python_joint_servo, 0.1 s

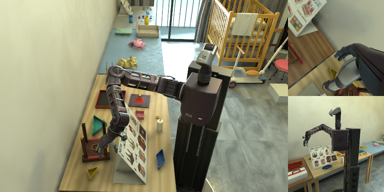R joints 127 60 -137 112 70 -72 102, 485 -315 301, -5 13 -99, 66 -74 -13, 65, tips 13 1 104, 20 79 105, 5 79 105, -9 34 56, -18 32 51. Torso joints 734. Base. Camera 1119 170 1226, -73 -35 -59, -44 90 2
arm.servo_j([2.216, 1.052, -2.397, 1.962, 1.222, -1.250, 1.782])
arm.gripper.move(0.065)
arm.move_thumb(0.013, 0.001, 0.104)
arm.move_index(0.020, 0.079, 0.105)
arm.move_middle(0.005, 0.079, 0.105)
arm.move_ring(-0.009, 0.034, 0.056)
arm.move_little(-0.018, 0.032, 0.051)
torso.move(0.734)
base.move(0.000, 0.000, 0.000)

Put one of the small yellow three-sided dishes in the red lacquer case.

arm.servo_j([2.093, 1.128, -2.365, 1.867, 1.147, -1.235, 1.790])
arm.move_thumb(0.013, 0.000, 0.104)
arm.move_ring(-0.009, 0.033, 0.056)
arm.move_little(-0.017, 0.032, 0.051)
